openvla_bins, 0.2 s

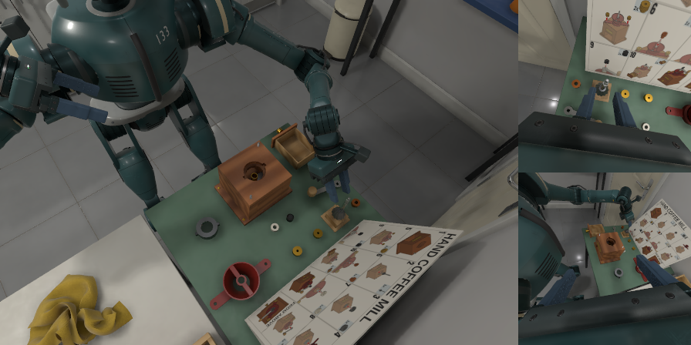R -300 -130 588, 75 18 64, 47 55 -70, 110. L 203 51 806, 31 79 52, -79 52 -32, 32. Base. Camera 849, 4 -48 -87

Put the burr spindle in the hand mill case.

128 128 128 128 128 128 255 132 135 134 128 127 128 74 128 128 128
